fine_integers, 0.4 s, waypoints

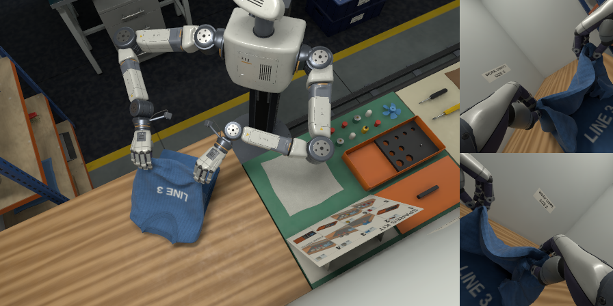R 591 -306 1013, 53 18 -83, 78 30 56, 3, tips 16 40 123, 21 59 125, 5 58 125, -13 55 122, -27 55 109. L 585 -101 1014, 52 -20 -83, -76 33 -56, 0, tips 16 -45 122, 16 -60 126, 4 -52 124, -12 -49 122, -28 -51 110. Base. Camera 967 191 2201, -39 -16 -91, -29 95 -4
59073,-30586,101276,15425,22341,6656,325,1553,4037,12255,2057,5919,12501,463,5805,12452,-1291,5521,12248,-2736,5544,10910,58452,-10095,101426,-15012,22700,-6772,0,1554,-4484,12230,1624,-6003,12638,415,-5234,12415,-1247,-4941,12182,-2755,-5087,10958,0,0,0

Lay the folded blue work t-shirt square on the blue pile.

57913,-31011,100177,16226,20452,7132,0,1874,6632,10953,1993,4240,11805,482,4970,12073,-1251,5392,12117,-2721,5613,10911,57434,-10024,100252,-16027,20610,-7201,0,1865,-7014,10908,1940,-3755,11744,406,-4623,12098,-1247,-4935,12182,-2747,-5084,10959,3,-4,0
